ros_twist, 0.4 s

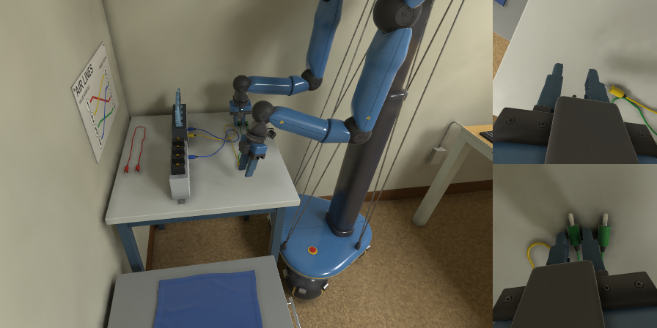R 415 -231 16, 0 -25 -97, -100 -2 1, 22. L 453 182 65, 23 10 -97, 39 -92 0, 33. Base. Camera 612 997 745, -15 -77 -62, -99 17 3

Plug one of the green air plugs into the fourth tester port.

right_twist: {linear: {x: 0.001, y: 0.002, z: 0.000}, angular: {x: 0.00, y: 0.00, z: 0.00}}
right_gripper: {position: 0.002}
left_twist: {linear: {x: 0.000, y: 0.000, z: 0.000}, angular: {x: 0.00, y: 0.00, z: 0.00}}
left_gripper: {position: 0.033}
cmd_vel: {linear: {x: 0.000, y: 0.000}, angular: {z: 0.000}}
